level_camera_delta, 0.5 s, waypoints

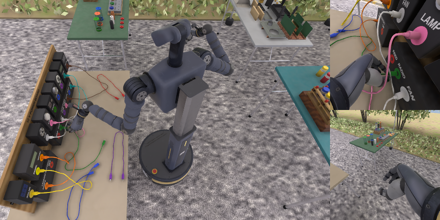R 199 941 1292, -51 85 -15, -28 0 96, 13, tips 15 27 124, 16 67 126, 6 43 74, -10 40 66, -22 39 60. L -595 1206 655, -77 63 7, -8 -20 98, 1, tips 15 -35 125, 16 -59 126, 7 -44 75, -10 -40 66, -21 -39 60. Base. Camera 2057, 5 82 56, 100 -6 0

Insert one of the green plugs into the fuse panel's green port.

R500500499500500500499t500500500i500500499m500500500r500500500l500500500 L488500504500500500499t503468486i506529485m500500495r500500495l501500497 B500500500
